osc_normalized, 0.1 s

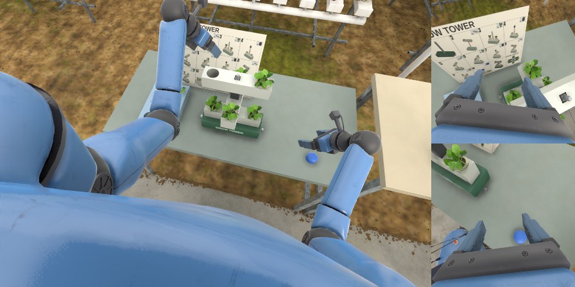R 575 -191 160, 37 42 -83, 75 -66 0, 80. L 706 286 340, 50 -22 -83, -40 -91 0, 86. Base. Camera 88 22 891, 41 16 -90, 36 -93 0

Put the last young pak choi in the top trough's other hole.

[0.000, 0.000, 0.000, 0.000, 0.000, 0.000, -0.70, 0.015, 0.104, -0.103, -0.002, -0.005, 0.055, -0.82, 0.000, 0.000, 0.000]
